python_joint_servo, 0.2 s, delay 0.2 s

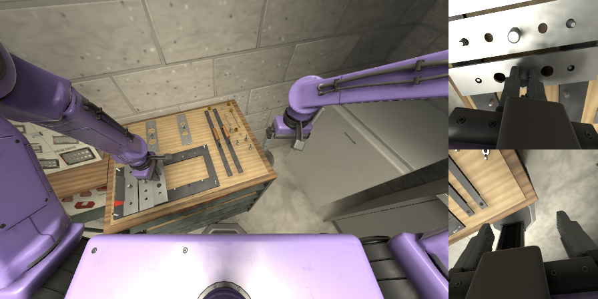R joints 165 16 16 125 -11 -56 45, 406 -195 197, 0 0 -100, 0 -100 0, 94. L joints 148 2 -6 134 11 -16 80, 355 279 48, 0 0 -100, 100 -3 0, 14. Torso joints 789. Base. Head 0 58. Camera 119 0 631, 53 0 -85, 0 -100 0
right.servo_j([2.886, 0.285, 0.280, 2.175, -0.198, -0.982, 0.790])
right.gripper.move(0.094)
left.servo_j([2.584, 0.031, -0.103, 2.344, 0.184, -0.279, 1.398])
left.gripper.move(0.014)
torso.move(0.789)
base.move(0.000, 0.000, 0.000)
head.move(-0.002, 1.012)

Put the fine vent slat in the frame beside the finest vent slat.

right.servo_j([2.886, 0.285, 0.279, 2.176, -0.199, -0.981, 0.790])
left.servo_j([2.540, 0.039, -0.100, 2.333, 0.177, -0.239, 1.383])
left.gripper.move(0.000)
